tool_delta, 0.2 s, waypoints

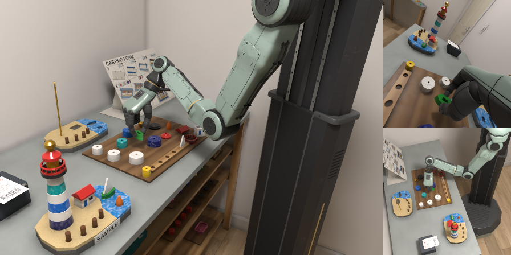R -171 543 1080, 0 100 1, -78 0 -62, 8, tips 19 36 148, 21 73 150, 8 53 78, -13 49 70. Base. Camera 634, 3 43 90, 100 -6 0

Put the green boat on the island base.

R429519498500500534492t502515496i502486496m500500499r500503497 B500500500
